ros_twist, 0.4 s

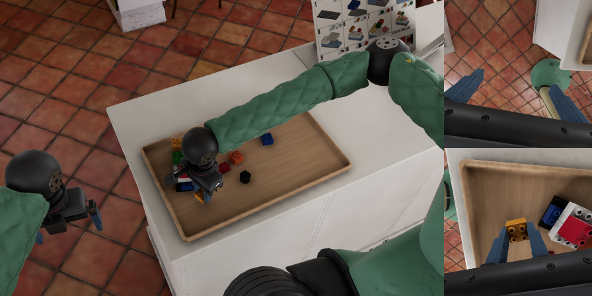R 530 252 53, 0 0 -100, 87 49 0, 30. L 406 559 230, 0 0 -100, 0 -100 0, 110. Base. Camera -48 360 1033, 58 -16 -80, -26 -97 1

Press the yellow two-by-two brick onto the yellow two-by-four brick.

right_twist: {linear: {x: 0.128, y: 0.016, z: 0.125}, angular: {x: 0.00, y: 0.00, z: -0.41}}
right_gripper: {position: 0.020}
left_twist: {linear: {x: 0.000, y: 0.000, z: 0.000}, angular: {x: 0.00, y: 0.00, z: 0.00}}
left_gripper: {position: 0.110}
cmd_vel: {linear: {x: 0.000, y: 0.000}, angular: {z: 0.000}}
